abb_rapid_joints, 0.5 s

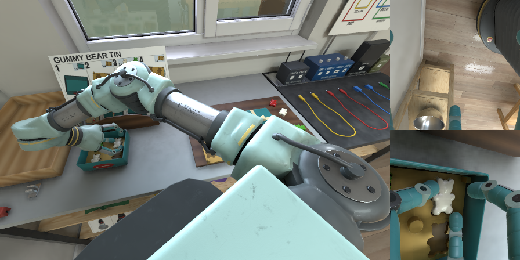R joints 91 -10 -113 64 -143 125 -17, 551 -19 36, 17 -58 -80, -72 -63 30, 41, tips 0 -30 147, 22 12 145, -27 17 147. L joints 36 117 -33 139 -99 93 -68, 223 431 168, 0 0 -100, 30 -95 0, 142, tips 0 82 147, 71 -41 147, -71 -41 147. Torso joints 355. Base. Head -37 50. Camera 86 -43 525, 51 -39 -77, -61 -80 0
T_ROB_R: MoveAbsJ [91.5,-10.2,-113.4,63.5,-142.5,125.3,-17.1], vmax, fine, tool0;
T_ROB_R: g_MoveTo 41.5;
T_ROB_R: Set_thumb [0.0,-29.5,146.7];
T_ROB_R: Set_index [22.0,12.3,144.8];
T_ROB_R: Set_middle [-26.7,16.7,146.7];
T_ROB_L: MoveAbsJ [36.4,116.7,-33.1,139.5,-99.1,93.0,-68.4], vmax, fine, tool0;
T_ROB_L: g_MoveTo 142.1;
T_ROB_L: Set_thumb [0.0,82.0,146.6];
T_ROB_L: Set_index [71.1,-41.1,146.5];
T_ROB_L: Set_middle [-71.1,-41.1,146.5];
Set_torso [355.3];
Set_base [0.0,0.0,0.0];
Set_head [-37.3,50.1];

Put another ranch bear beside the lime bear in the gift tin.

T_ROB_R: MoveAbsJ [92.2,-10.1,-113.3,64.0,-142.2,125.7,-17.3], vmax, fine, tool0;
T_ROB_R: g_MoveTo 46.8;
T_ROB_R: Set_thumb [0.0,-33.9,146.7];
T_ROB_R: Set_index [24.3,13.5,144.8];
T_ROB_R: Set_middle [-27.5,17.1,147.1];
T_ROB_L: MoveAbsJ [36.3,116.7,-33.0,139.4,-99.1,93.0,-68.4], vmax, fine, tool0;
